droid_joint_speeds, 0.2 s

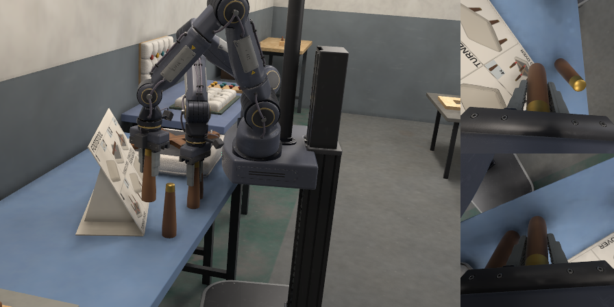R joints -42 72 28 94 -54 50 -51, 253 199 93, 0 0 -100, 44 90 0, 34. L joints 11 19 -16 115 -21 40 48, 364 368 181, 0 0 -100, -86 52 0, 34. Torso joints 579. Base. Camera 70 1793 734, 4 -95 -32, -100 -7 6

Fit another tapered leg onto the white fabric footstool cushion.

[0.04, -0.17, 0.12, 0.04, 0.08, 0.16, -0.04, 0.83, -0.09, -0.23, 0.02, -0.04, 0.00, 0.29, 0.01, 0.84, 0.002, 0.000, 0.000, 0.00]
